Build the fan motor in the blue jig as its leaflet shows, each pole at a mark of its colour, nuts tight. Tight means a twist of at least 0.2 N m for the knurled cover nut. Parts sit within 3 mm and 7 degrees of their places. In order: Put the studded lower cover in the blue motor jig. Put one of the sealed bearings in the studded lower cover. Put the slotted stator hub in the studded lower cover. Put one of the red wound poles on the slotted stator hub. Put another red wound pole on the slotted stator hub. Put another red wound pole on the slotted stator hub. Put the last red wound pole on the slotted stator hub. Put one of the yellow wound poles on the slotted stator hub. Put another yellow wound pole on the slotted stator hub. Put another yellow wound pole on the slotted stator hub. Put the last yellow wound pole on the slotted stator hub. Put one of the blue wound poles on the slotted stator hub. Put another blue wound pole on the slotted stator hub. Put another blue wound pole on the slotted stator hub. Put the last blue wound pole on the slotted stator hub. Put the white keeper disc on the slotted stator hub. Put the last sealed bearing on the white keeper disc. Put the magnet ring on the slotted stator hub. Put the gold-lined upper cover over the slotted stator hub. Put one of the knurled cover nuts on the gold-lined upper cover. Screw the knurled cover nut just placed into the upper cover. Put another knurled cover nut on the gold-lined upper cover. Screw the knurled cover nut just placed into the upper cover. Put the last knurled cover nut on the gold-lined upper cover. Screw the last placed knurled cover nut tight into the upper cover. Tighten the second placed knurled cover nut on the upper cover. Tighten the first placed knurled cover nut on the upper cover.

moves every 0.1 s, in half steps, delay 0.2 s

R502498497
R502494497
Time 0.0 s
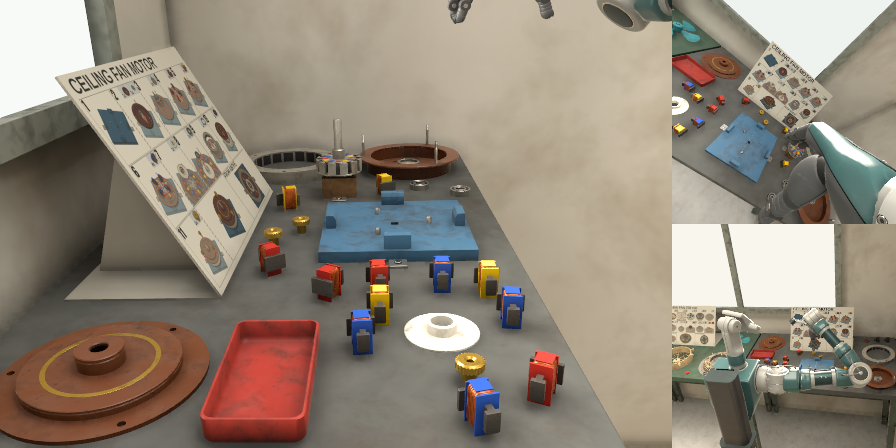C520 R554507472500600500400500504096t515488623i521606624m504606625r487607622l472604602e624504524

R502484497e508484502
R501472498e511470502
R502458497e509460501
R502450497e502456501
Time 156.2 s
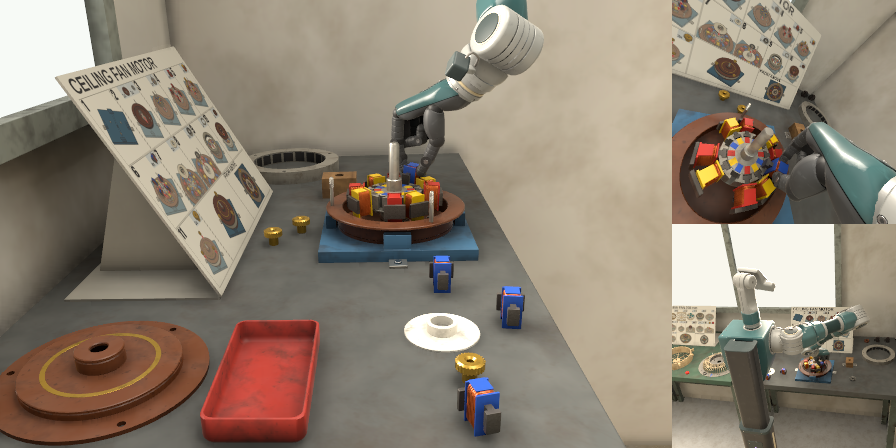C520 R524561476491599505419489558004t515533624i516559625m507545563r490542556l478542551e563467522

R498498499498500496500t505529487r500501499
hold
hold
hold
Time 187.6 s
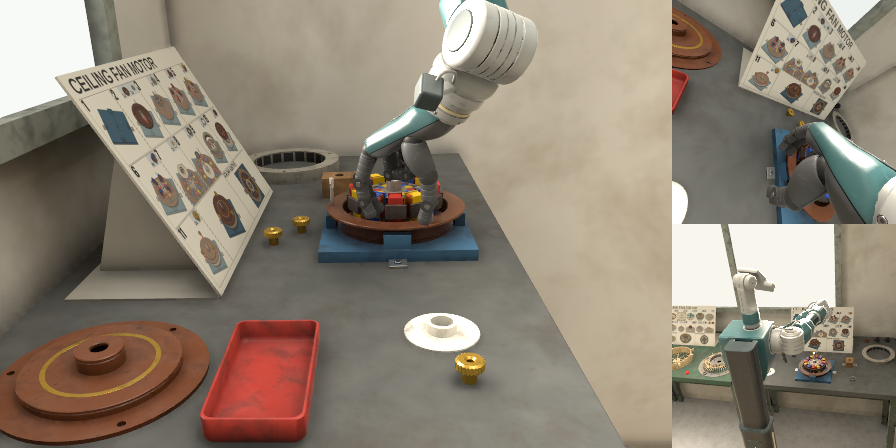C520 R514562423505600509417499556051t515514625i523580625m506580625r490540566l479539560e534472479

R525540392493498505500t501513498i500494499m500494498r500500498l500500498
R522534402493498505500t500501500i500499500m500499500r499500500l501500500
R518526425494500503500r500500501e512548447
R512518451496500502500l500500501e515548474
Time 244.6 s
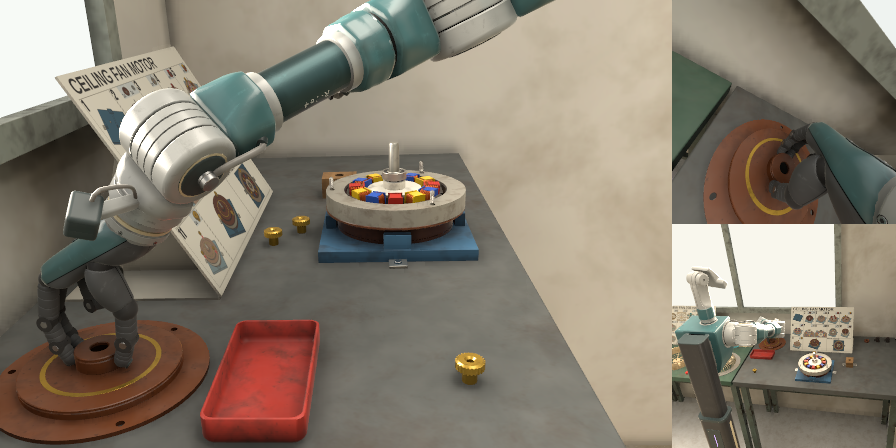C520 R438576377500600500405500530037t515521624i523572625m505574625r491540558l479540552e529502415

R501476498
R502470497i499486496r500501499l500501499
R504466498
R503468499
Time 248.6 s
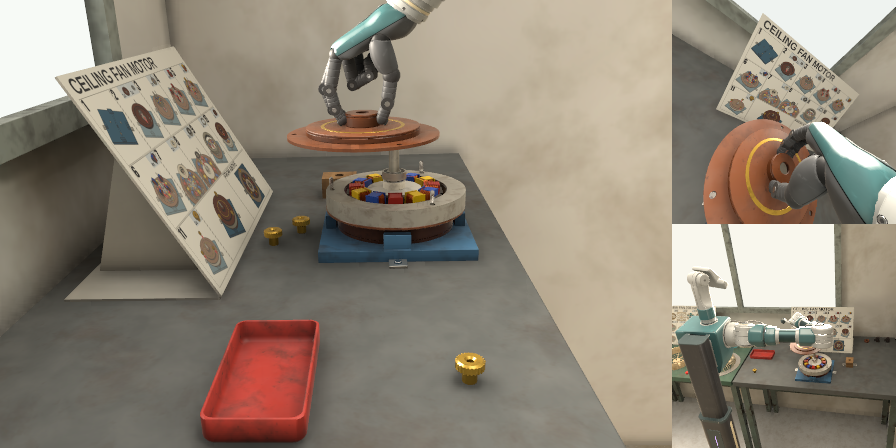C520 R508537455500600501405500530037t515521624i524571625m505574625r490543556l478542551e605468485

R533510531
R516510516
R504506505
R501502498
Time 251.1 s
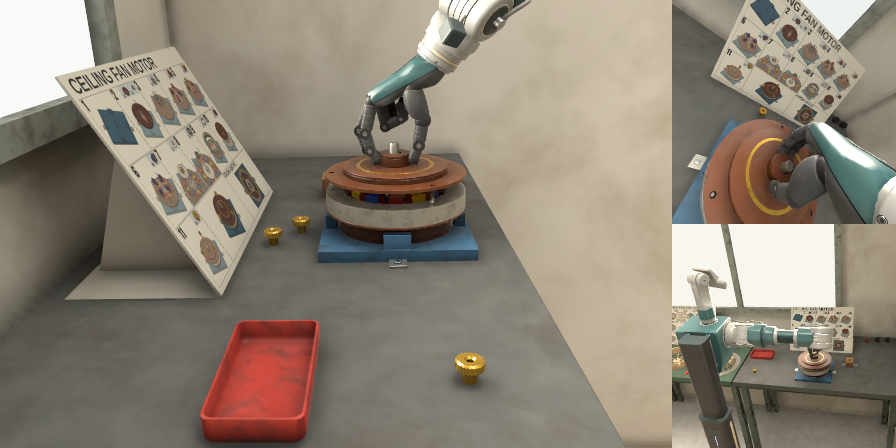C520 R516553464500600502404500528037t515521624i524571625m505574625r490543556l478542551e609467485

R501506498t502529491i498487497m501486495
R502508497
R502508497
R502508497
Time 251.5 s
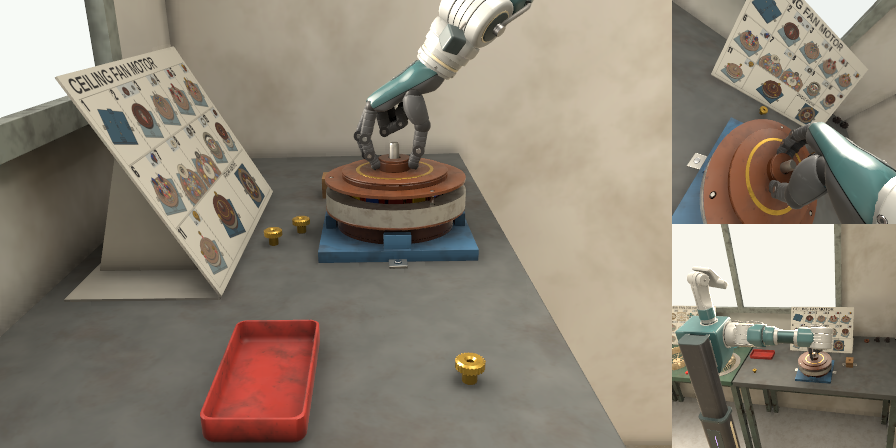C520 R516555464500600502404499528037t515521624i524571625m506574625r490543556l478542551e608468485

R502510497
R504514498
R504518498
R501508498
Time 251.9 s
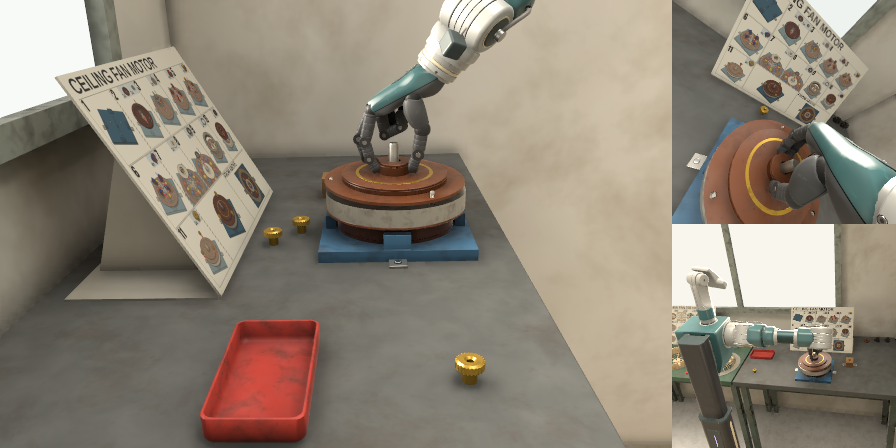C520 R516557464500600503404499528037t515521624i524571625m506574625r490543556l478542551e607469485

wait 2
R501500498t502522495i498489498m500489497
Rt500507499i499496499m500496499
Rt500499500i500501500m500501500
Rt500499500i500501500m500501500
Rt500499500i500502500m500502500
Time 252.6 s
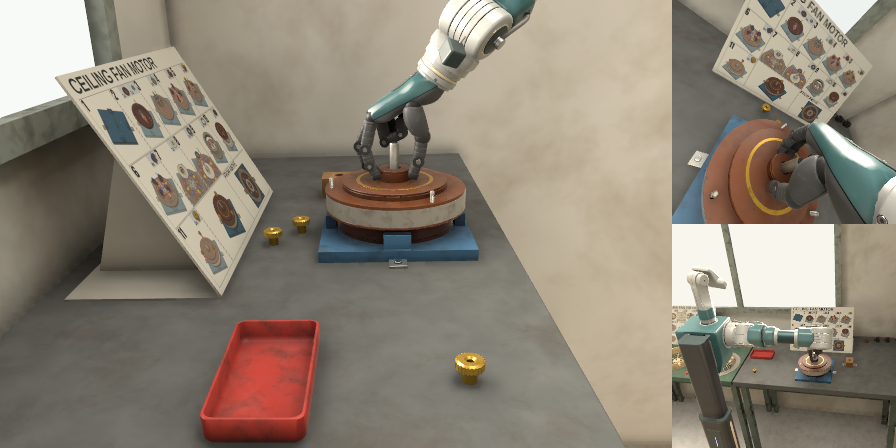C520 R516559464500600502404499528041t515518625i524573625m506576625r490543556l478542551e606469485

R503496499t500499500i500503500m500502500
R498478499500502500500t500494500i500506500m500506500r500499501l500499501
R493454500500504500500t500491500i500509500m500508500r500499502
R484430500500508500500t500494500i500507500m500505500r500498506l501498505
R471422502500514500500m500501500r500499504l500499504
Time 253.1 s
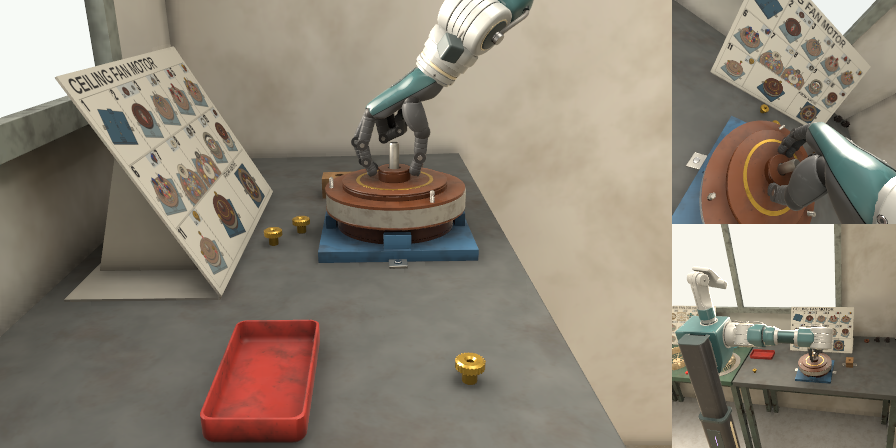C520 R515556464500600502404500529048t515515625i524577625m506580625r490543556l478541551e607469485

R456446505500522500500i500501500r500497504l501499506
R440484507500528500500r500499505
R421524512499536502500l501499504
R406548515499544502500t500501500l500500502e395548486
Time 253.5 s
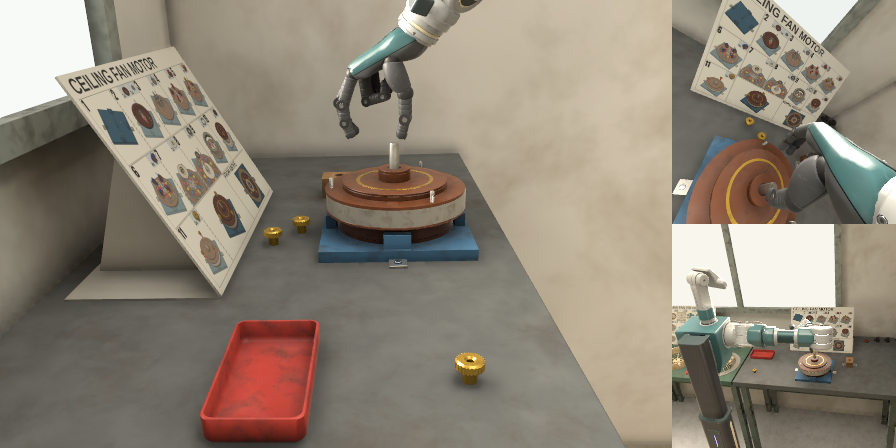C520 R507544466501600502410500543057t515511625i524583625m506582625r490540563l479539558e602470485

R406560515499544502500l500500501e385546475
R414562513499540502500r500500501e398546469
R442578508499530502500
R467588504502518501500
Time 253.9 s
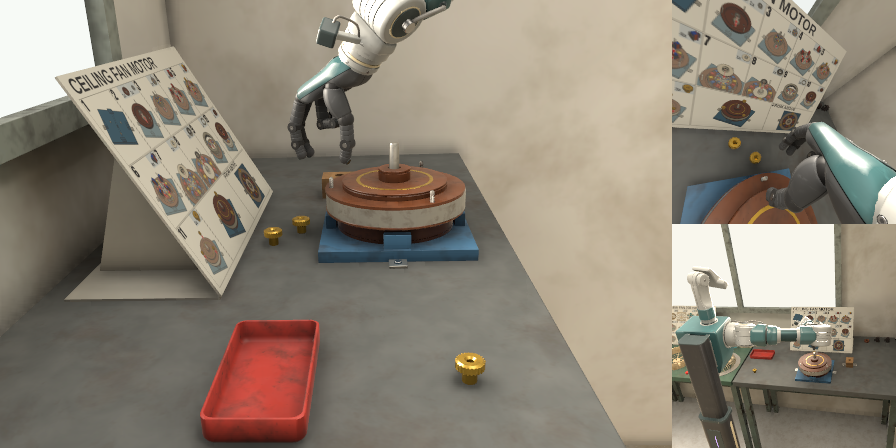C520 R487555469500600500426501568056t515511625i524583625m506582625r490540566l479539560e580480480

R485576503502510501500
R499578502t506505501
R505578503t511507502
Rt516509502
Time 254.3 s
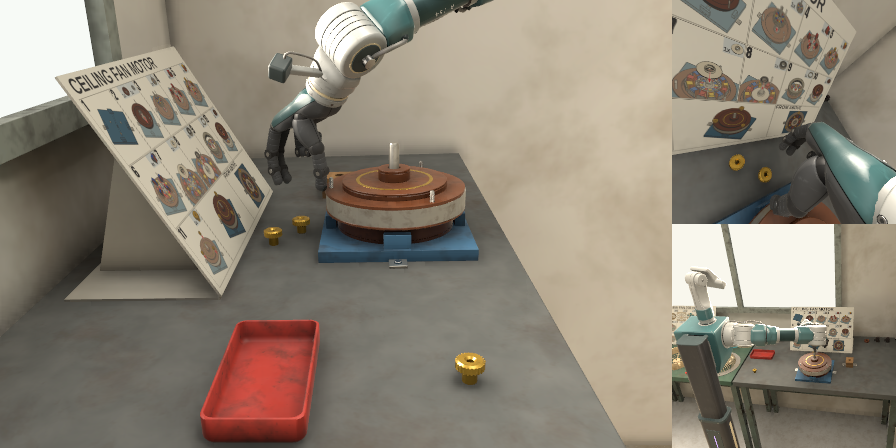C520 R481562469500600498433502574062t505505623i524583625m506582625r490540566l479539560e572485476

R493508505500500500500t519508502i500502500m500502500
R495506504t521510502
Rt509503501
Rt497498500
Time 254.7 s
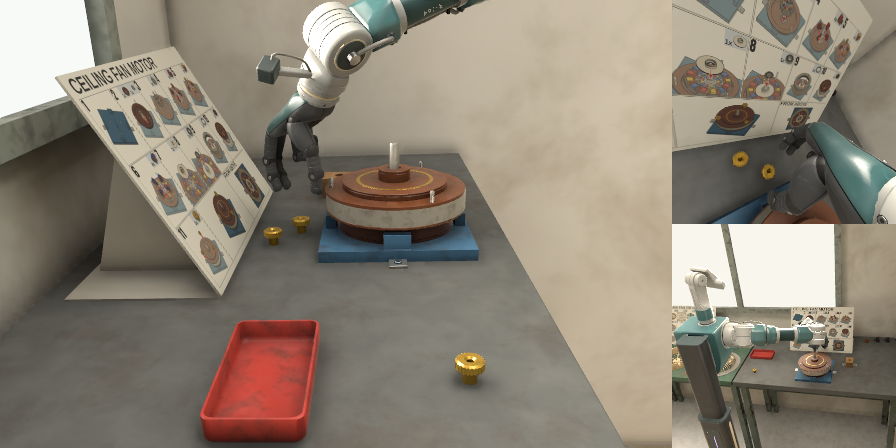C520 R479563470506600494434509574058t516511624i524583625m506583625r490540566l479539560e570486475

Rt494496500
Rt495504500i500494500m500494500
Ri500489500m500489500
Rt499505500m500493500
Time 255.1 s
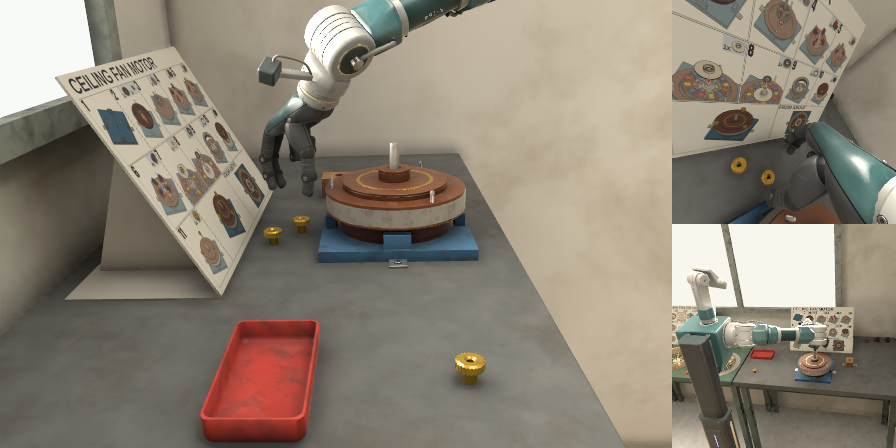C520 R479564470502600496433504574058t516511625i524583625m506583625r490540566l479539560e571486475

Rt500504500i500495500m500495500
Rt500504500i500498500m500498500
Rt500504500
Rt500502500i500498500
Rt500509498i499495499m500495499r500501498l500500499
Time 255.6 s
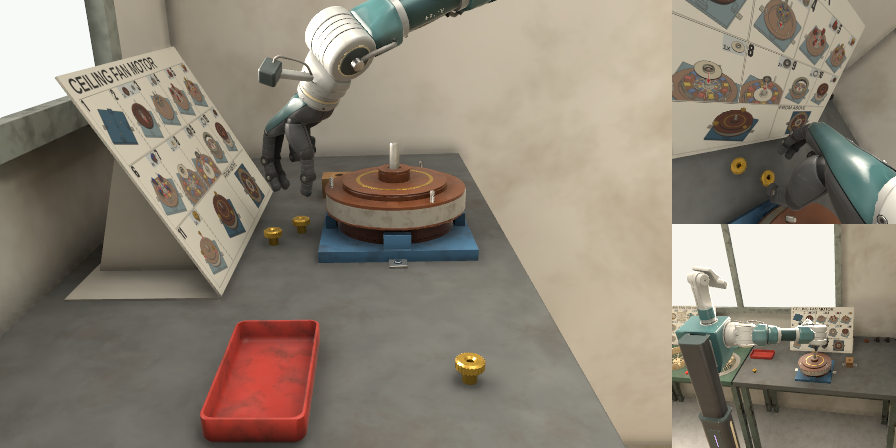C520 R479564470502600496433504574041t515518625i524574625m506574625r490540566l479539560e571486475

R504500498503502499500t500501500i500501500m500499500r499500500l501500500
R509502496505508496500i500502500m500501500
R513506494507510492500r500500501l500500501
R515512495507512492500
R511518497506510494500
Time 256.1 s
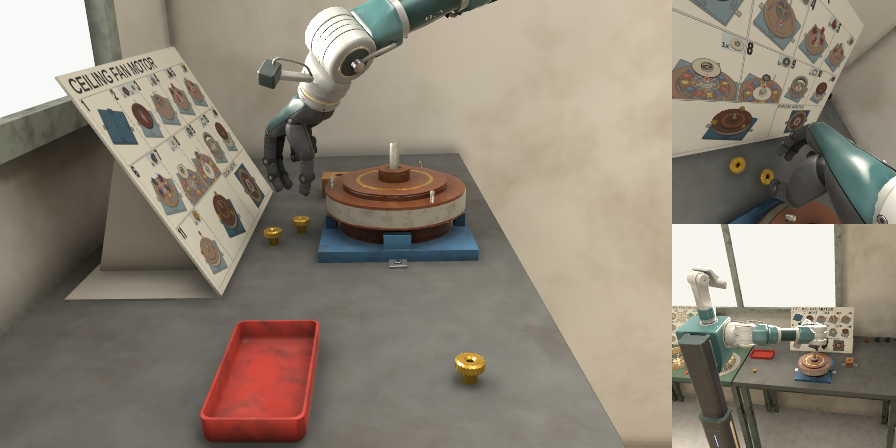C520 R480564470504600498436504577037t515521624i524573625m506573625r490540566l479539560e570486475

R507522500
R503522499
R501520498
R501512498
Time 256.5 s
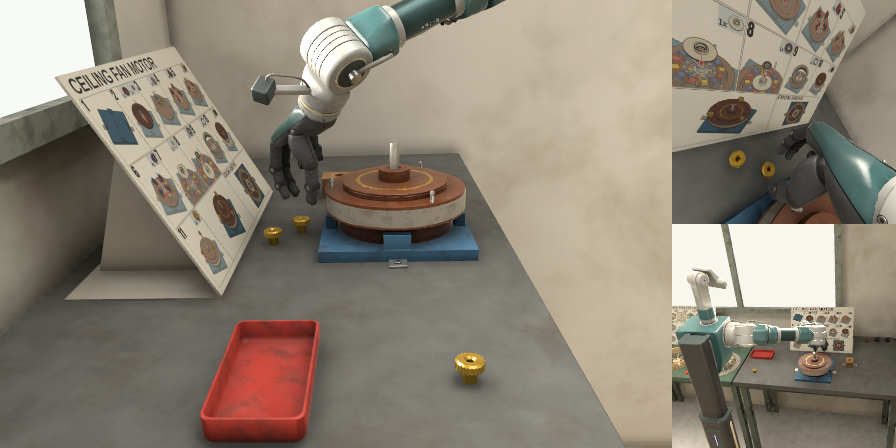C520 R482568470507600501440503580038t515520625i524574625m506574625r490540566l478539560e568488473

hold
R502500497
hold
hold
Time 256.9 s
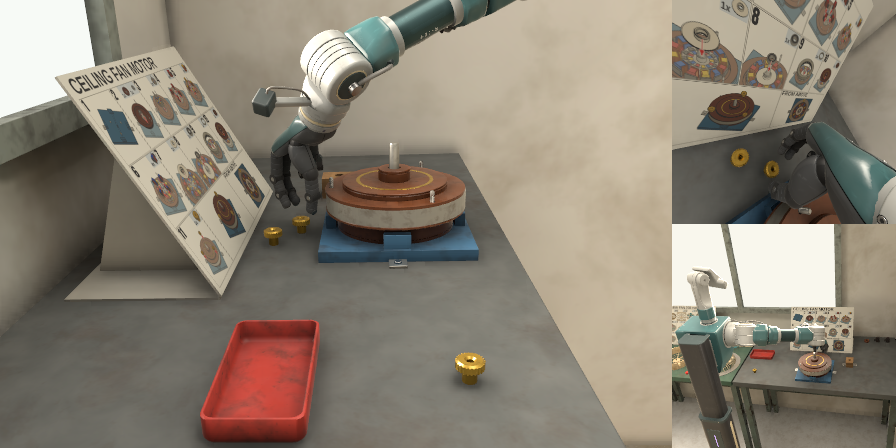C520 R482571470507600501440503580038t515520625i524574625m506574625r490540566l478539560e567489473

hold
R503510499499500502500t500504500i500498500m500497500
R503522499500500504500t500506500i500495500m500495500
R503528499t500506500
R501522498t500505500i500495500m500495500
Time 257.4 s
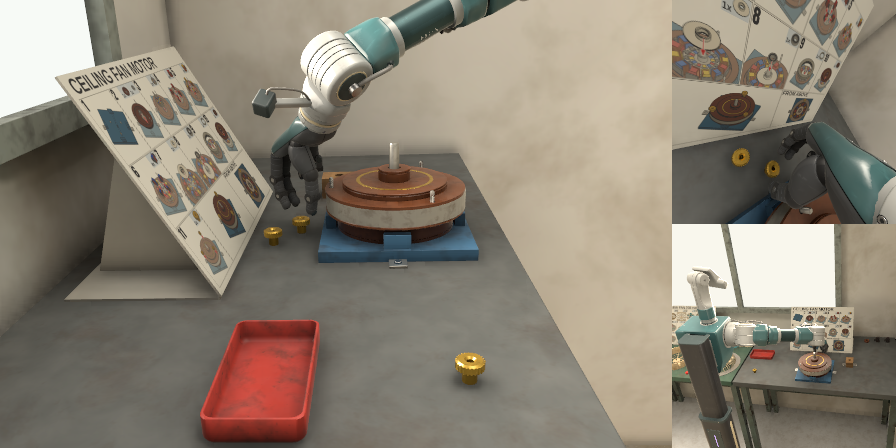C520 R482572470507600501440503580038t515521625i524573625m506573625r490540566l478539560e567490473

R501514498500502500500t500505500i500495500m500495500
Rt500505500i500495500m500495500
Rt500505500i500495500m500495500
Rt500500499i500495500m499500500
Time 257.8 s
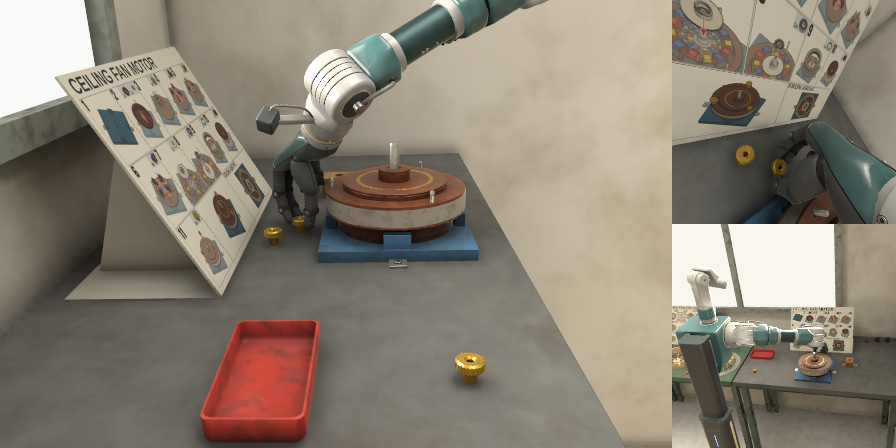C520 R482577470506600501441503580023t515528625i524566625m506566625r490540566l478539560e567492472

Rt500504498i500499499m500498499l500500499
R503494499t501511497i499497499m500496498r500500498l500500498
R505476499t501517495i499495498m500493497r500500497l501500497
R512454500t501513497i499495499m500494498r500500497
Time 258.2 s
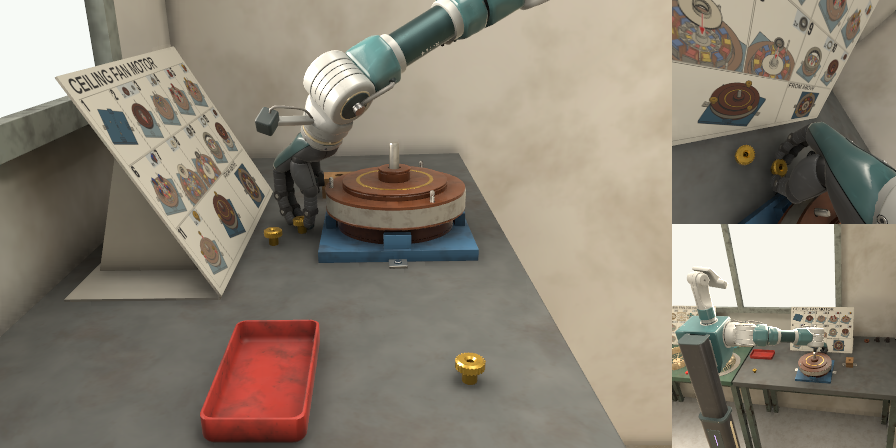C520 R482577470506600501441503581020t515529624i524564625m506565625r490540566l478539560e567492472

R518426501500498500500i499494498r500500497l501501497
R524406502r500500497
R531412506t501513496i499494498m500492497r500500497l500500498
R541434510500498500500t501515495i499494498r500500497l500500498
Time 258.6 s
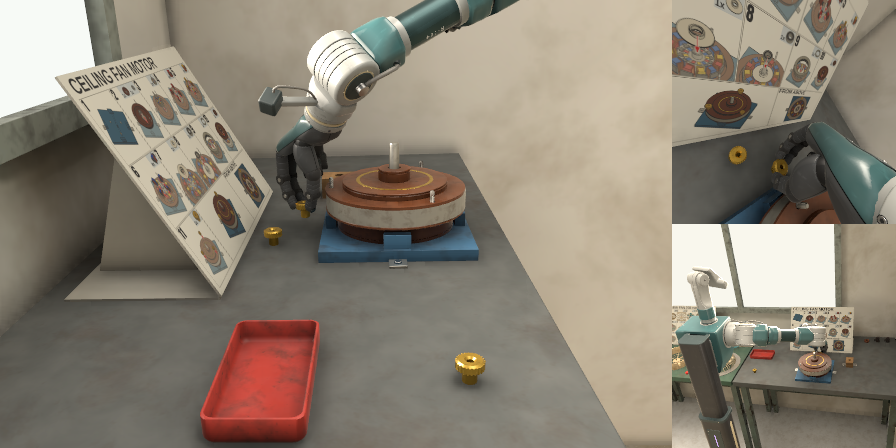C520 R484569470505600501440503580018t516532624i524563625m506565625r490540563l479540557e570488475

R562458517500496500500t501516495i499493498m499491496l500500498
R586472524500494500500r500501497l500501498
R608482530500494500500l500501498
R617482533498492499500l500501498
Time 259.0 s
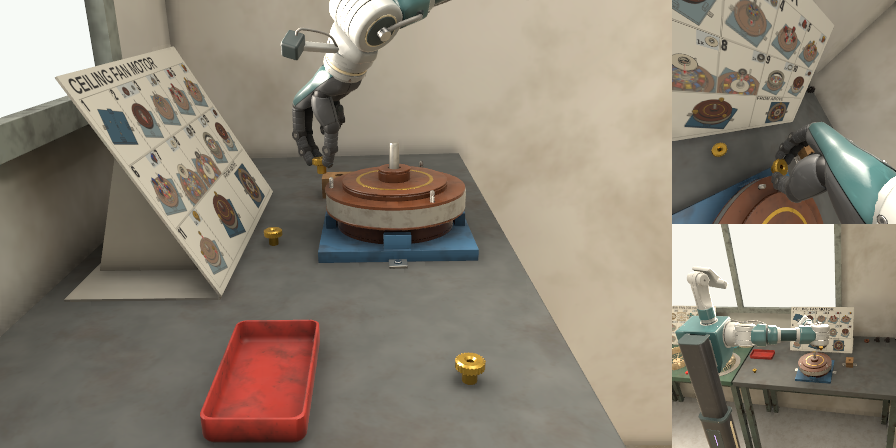C520 R494553473505600501439502579017t516532624i524563625m506564625r490540559l479540554e585478482

R617484533498492499500r499501499
R611486532500494500500
R588496523500494500500
R561508514r500501499
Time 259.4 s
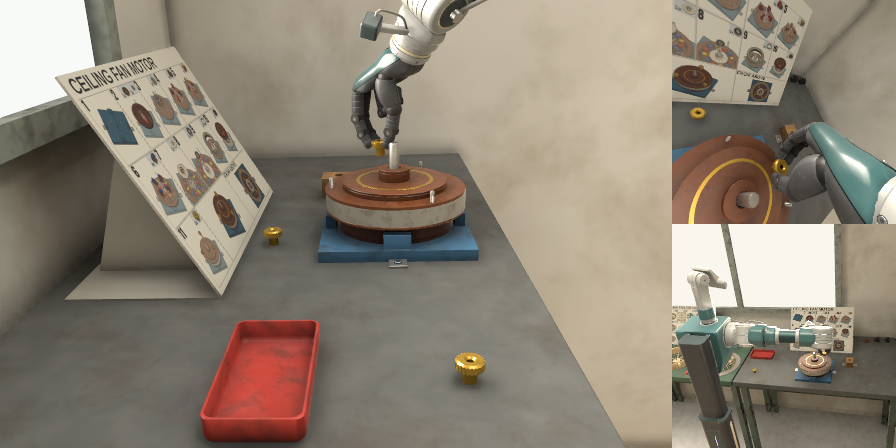C520 R518550481505600501434502575017t516532624i524563625m506564625r490541557l478541551e608467485

R530512508
R510510503
R500506500501500498500
hold
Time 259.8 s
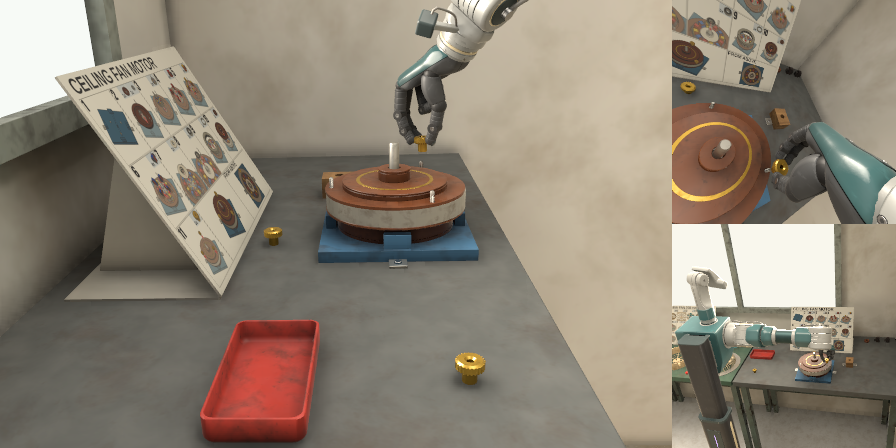C520 R529551484505600501433502574017t516532624i524563625m506564625r490542556l478541551e615463484

R502500497
hold
hold
hold
hold
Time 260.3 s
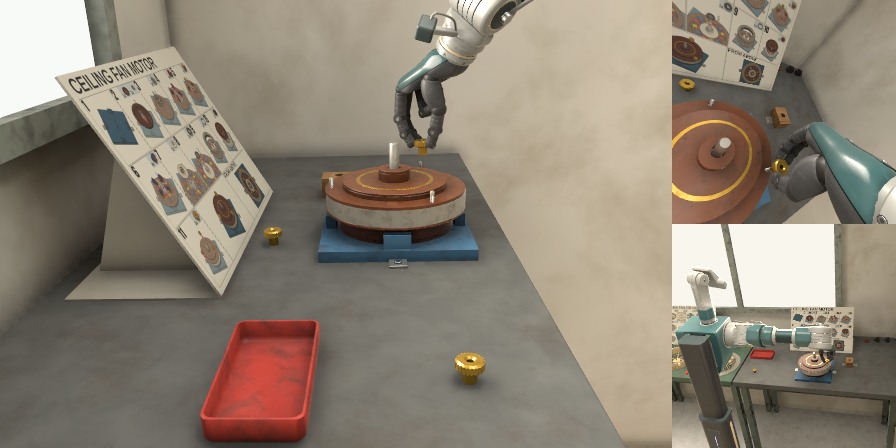C520 R529552484506600502433503574017t516532624i524563625m506564625r490542556l478541551e614464484

hold
R499498497
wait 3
R500500496t500515495r500501499
R499504497
R499508497
R501512498
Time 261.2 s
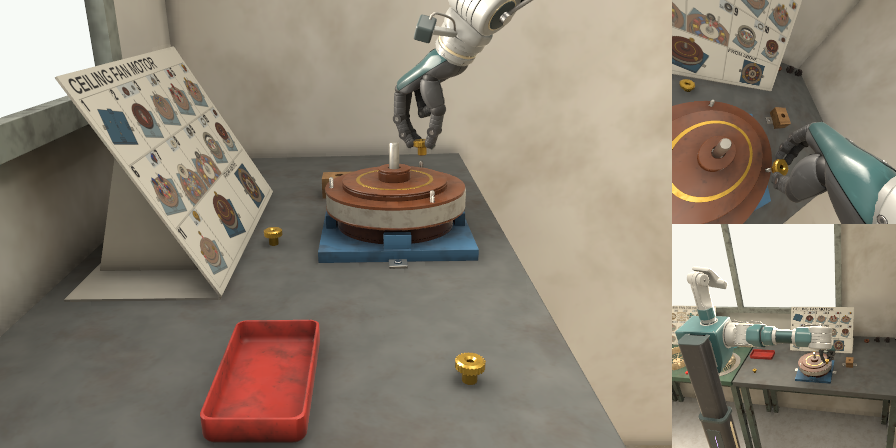C520 R529552484505600502433503574017t516532624i524563625m506564625r490543556l478541551e614464484

R504512498
R503510499
R501508498
R502510497
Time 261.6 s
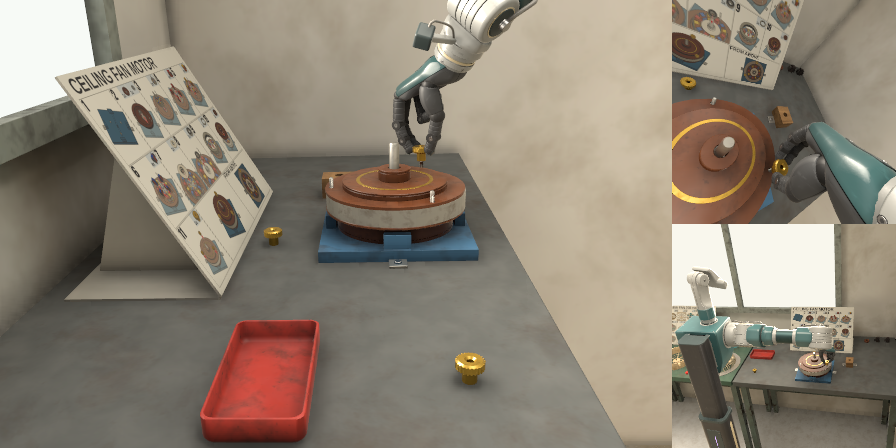C520 R528555484506600502433503574017t515532624i524563625m506564625r490543556l478541551e612465484

R502510497
R502506497
R502502497
hold
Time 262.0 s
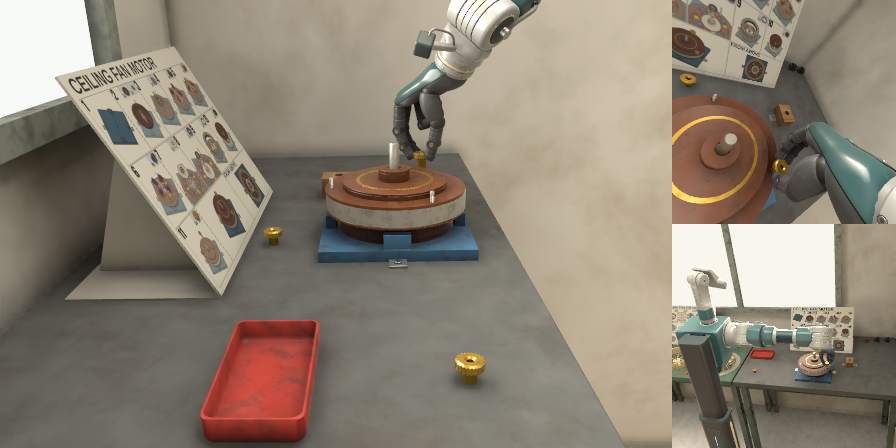C520 R528558484506600502433503574017t515531624i524562625m506564625r490543556l478541551e611466484

hold
Rt500508498i500497499m500496499
Rt500499500i500499500m500499500
Ri500501500m500501500
R504500498499500502500t500499500i500502500m500502500
R506500497499500506500t500498500i500503500m500502500
R512500495497500512500t500497500i500503500m500503500
Rt500491500i500509500m500509500r500498504l500500502
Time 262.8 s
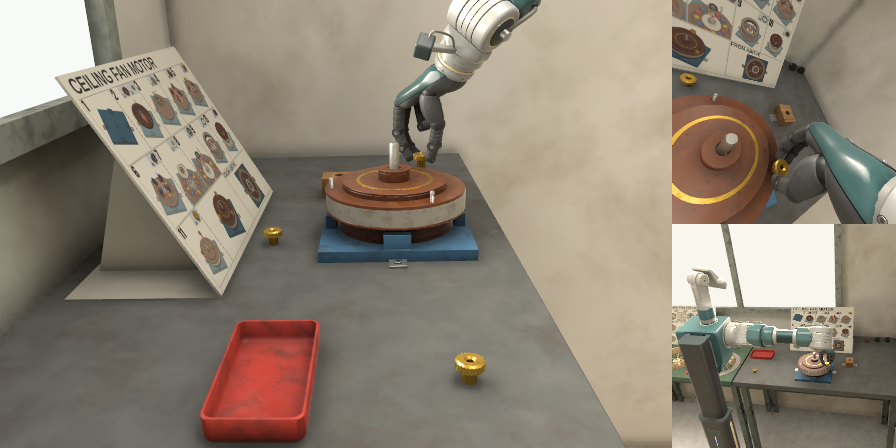C520 R528558484504600501433502574021t515529624i524564625m506566625r490543556l478541551e612465484

R506498497t500490500i499512500m500512500l500499503
Ri499512500m501509500r500498507l501498506
Ri500505500m501502500
Rt500498500i500499500r500500504l500500503
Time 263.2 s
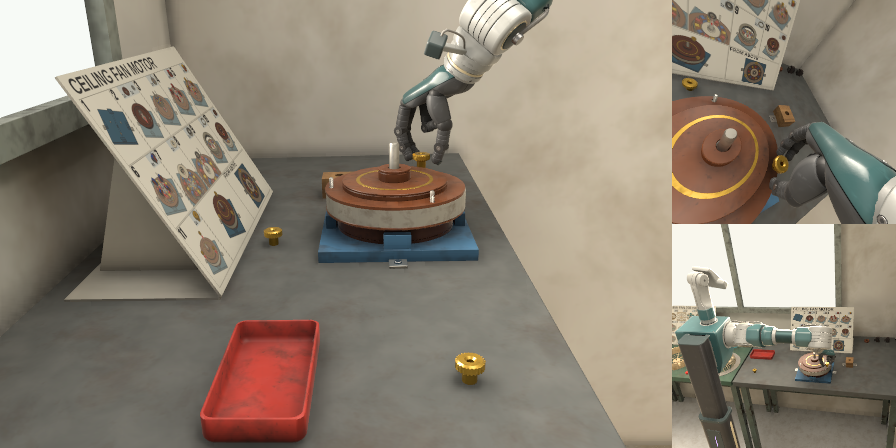C520 R530558483500600500433500574040t515521624i524575625m506577625r490541559l478541553e614464484

R505498491m500498500r500500502l500500502
R511498488i500498500r500500502l500500502
R528498500r500500502
R540500514
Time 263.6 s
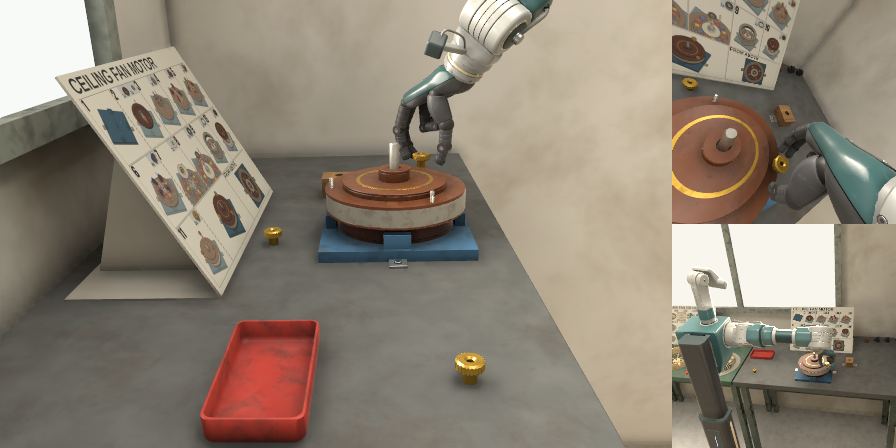C520 R530558482500600500433500574044t515518624i523577625m507577625r490541564l478540558e614464484

R547500506
R541500489498500499500i499495500
R520498470i500495500
R497498461i500495500
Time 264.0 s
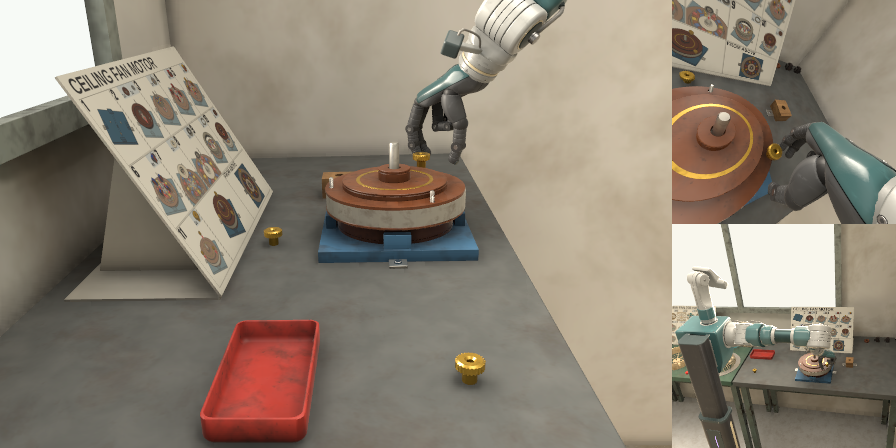C520 R537558484500600500433499574045t515518624i524580625m506577625r490541566l478539559e619460483

R472500456
R455500453
R447502467i502504501
R444502481i502505500
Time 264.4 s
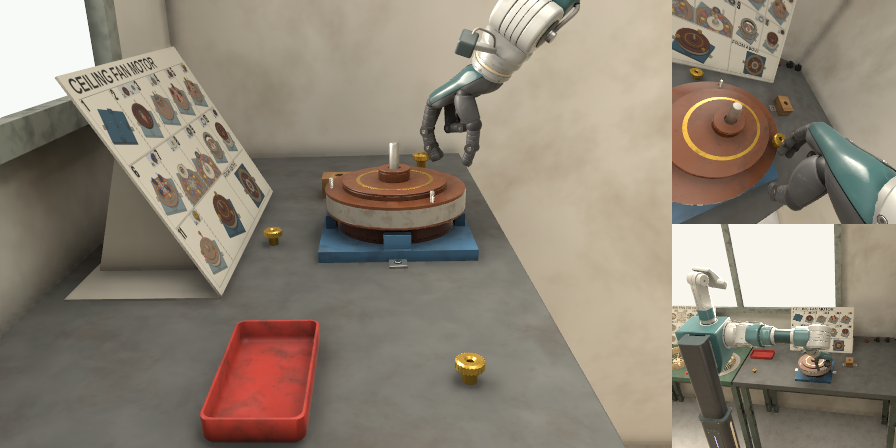C520 R538558478500600500433500574041t515518624i522570625m506577625r490541566l478539559e618461483

R457506507i501503500m502510503
R480506530i500502500m502511503
R508502539m501507502
R528498535m500502500
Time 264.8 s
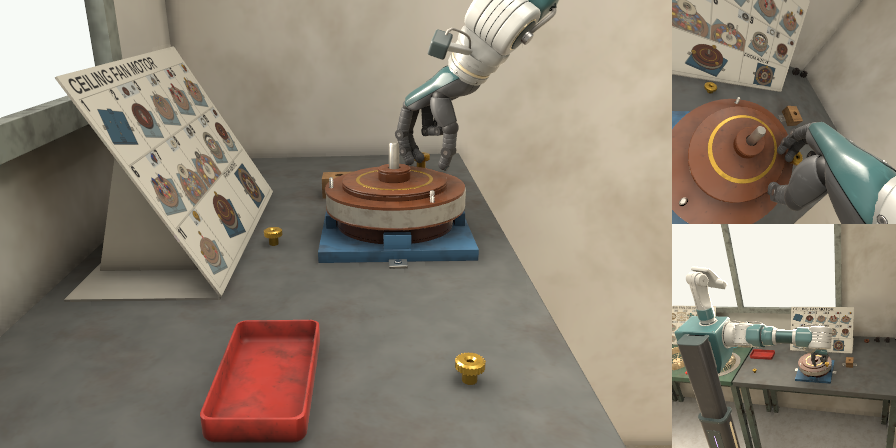C520 R528558474500600500433500574041t515518624i524575625m506573624r490541566l478539559e611466484

R541496528m499499500
R543498525e540484495
R542500511m499497499e534488494
R538500490i498493499e524488495
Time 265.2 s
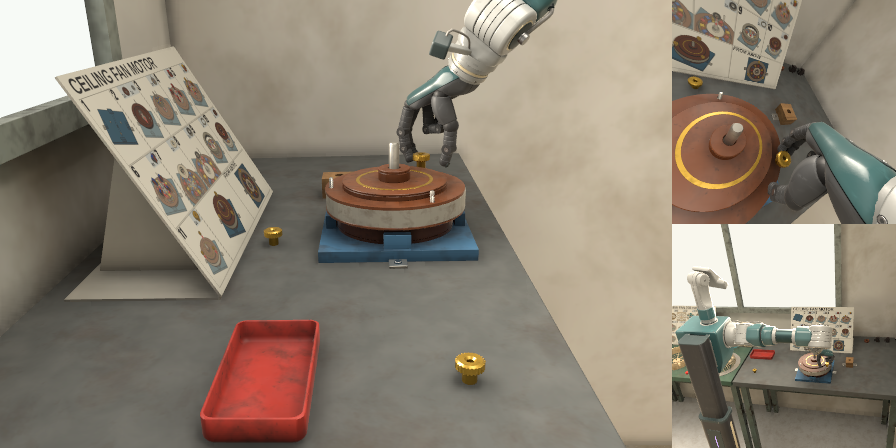C520 R532558482500600500432500574047t515518624i525579626m507580626r490541566l478539559e615463484

R520500470i499494499
R495498460i500495499m500499500
R472498456
R456500452
